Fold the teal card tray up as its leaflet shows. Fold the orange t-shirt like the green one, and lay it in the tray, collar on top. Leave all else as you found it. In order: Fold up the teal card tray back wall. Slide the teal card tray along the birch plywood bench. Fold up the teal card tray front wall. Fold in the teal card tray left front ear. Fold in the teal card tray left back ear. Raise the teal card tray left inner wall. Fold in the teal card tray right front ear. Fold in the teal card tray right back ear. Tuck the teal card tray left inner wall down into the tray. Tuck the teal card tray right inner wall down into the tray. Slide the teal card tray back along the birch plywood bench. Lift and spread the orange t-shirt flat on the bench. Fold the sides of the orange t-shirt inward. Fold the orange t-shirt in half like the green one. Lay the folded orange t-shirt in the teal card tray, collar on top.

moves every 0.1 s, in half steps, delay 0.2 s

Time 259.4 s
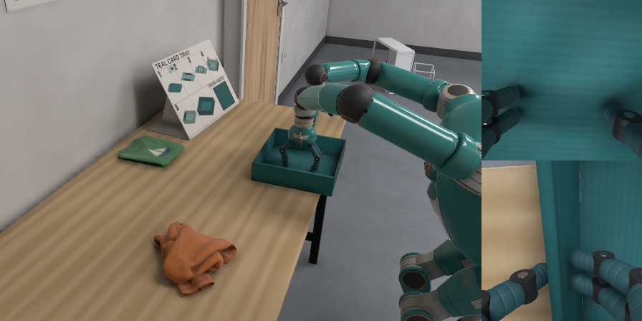C529 R568679607500600500467500406013t500484642i512514643m488514643e628629653 L557687573501600500405501532073t500545646i512455646m488455646e576603505

R500530500m500501501
R500528500t500508498i500497500m500496500
R502526502t500511497i500493499m500492499
R502526502t500516494i500488497m500488496
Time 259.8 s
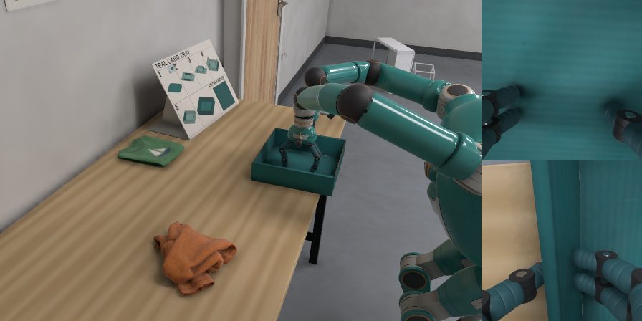C529 R568681607500600500467500406018t500482643i512517644m488517644e628630653 L557687573501600500405501532074t500546646i512455647m488454647e576604505

R502528502t500518493i500488497m500487496 Lm500499500
R501532504t500517494i500489497m500488497
Rt500516494m500489497
Rt500515495i500491498m500490498
Rt500514495
hold
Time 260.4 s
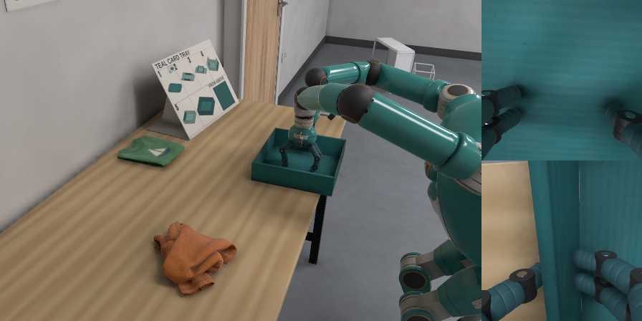C529 R568682607499600499467499406017t500482643i512516644m488516644e628631653 L557687573501600500405501532073t500546646i512455647m488455647e576604506

R501530504t500510497i500494499m500493499
R502520500t500504499i500498500m500498500
R500510498t500499500i500501500m500501500
R500510498
Li500499500
R500514500
R500518502
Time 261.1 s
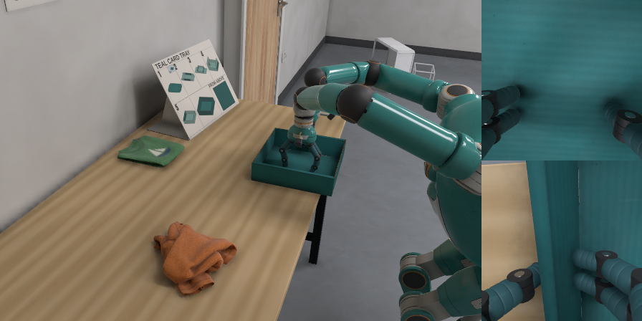C529 R568682607500600500467500406021t500479644i512517644m488517644e628631652 L557687573501600500405501532074t500546646i512455647m488455646e576603506

R500520502t500503499 Lm500500501
R502520502
R502516502t500504499i500498500m500498500
Rt500498502i500504503m500503502
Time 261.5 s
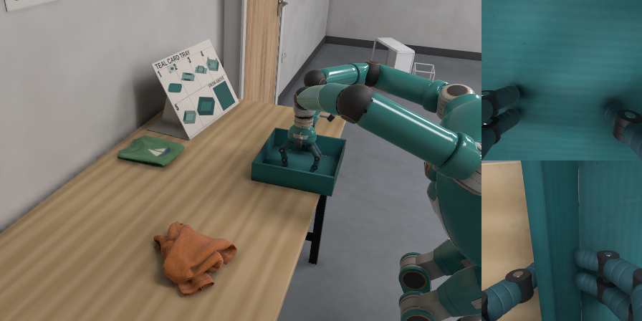C529 R568684607500600500467500406022t500479644i512518644m488518644e628632652 L557687573501600500405501532074t500546646i512455646m488454646e576603506

Rt500501501i500501502m500500501
Rt500506499i500497500m500496500
Ri500494498 Li500500501
Rt500505499 Lm500501501
